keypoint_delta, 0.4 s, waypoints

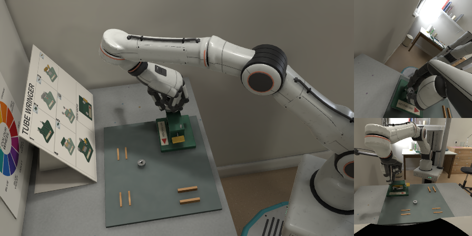R -48 821 857, 1 100 1, 100 -1 2, 15, tips 20 48 176, 34 84 178, 9 86 178, -15 61 80, -31 59 72. Base. Camera 934, -1 72 70, 100 2 0

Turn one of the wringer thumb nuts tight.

R500500501512499499487499496t500500500i500500500m500500500r500500500l501499500 B500500500
